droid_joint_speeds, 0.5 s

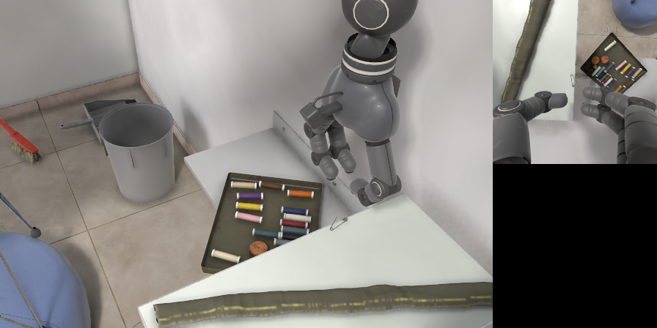R joints -3 122 -14 114 -60 22 39, 525 -688 819, 1 0 -100, 21 98 0, 21, tips 0 -23 158, 15 20 159, -15 20 159. Torso joints 462. Camera 95 -1001 1318, 46 58 -67, 78 -63 0

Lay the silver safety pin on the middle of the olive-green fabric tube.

[-0.05, -0.15, -0.07, 0.00, 0.08, -0.14, -0.02, 0.87, 0.000, 0.000, 0.000, 0.000, 0.000, 0.000, 0.000, 0.000, 0.000, 0.000]
